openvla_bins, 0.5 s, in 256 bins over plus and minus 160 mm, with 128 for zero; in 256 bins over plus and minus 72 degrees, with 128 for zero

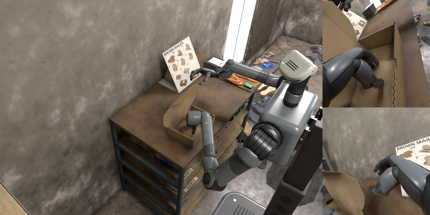R 219 -168 1738, -67 71 -21, -74 -67 12, 47, tips 17 15 124, 26 78 125, 6 78 124, -15 79 121. L 193 126 1674, 0 73 68, -6 68 -73, 47, tips 16 -13 123, 26 -77 124, 6 -77 124, -15 -78 121. Base. Camera 1249, 0 -73 -68

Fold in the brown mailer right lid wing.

99 168 164 105 150 105 124 128 128 128 128 128 128 128 128 128 128 128 128 128 128 128 128 128 128 84 128 128 128 128 128 128 128 128 128 128 128 128 128 128 128
